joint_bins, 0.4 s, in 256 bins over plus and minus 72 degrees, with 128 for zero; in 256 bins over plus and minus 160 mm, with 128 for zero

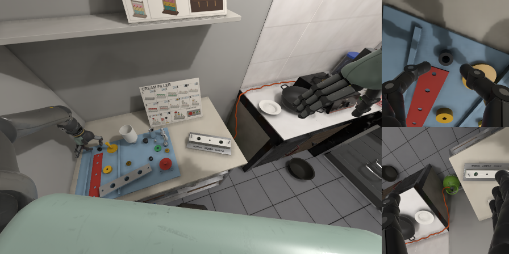R joints 170 47 -146 116 -83 46 47, 409 -342 1361, 0 0 -100, 0 100 0, 126, tips 0 -75 145, 23 74 147, 0 74 147, -23 74 147. L joints 77 63 -123 52 -49 20 -140, 456 658 879, 0 0 -100, 66 -76 0, 40, tips 0 30 145, 23 -103 129, 0 -28 146, -23 -103 129. Torso joints 891. Base. Camera 128 9 1609, 60 6 -80, 10 -99 0

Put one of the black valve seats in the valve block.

128 128 128 128 128 128 128 255 128 128 128 128 128 128 128 128 128 128 128 128 119 123 128 119 134 132 130 82 128 128 128 128 128 128 128 128 128 128 128 128 128 128 128 128
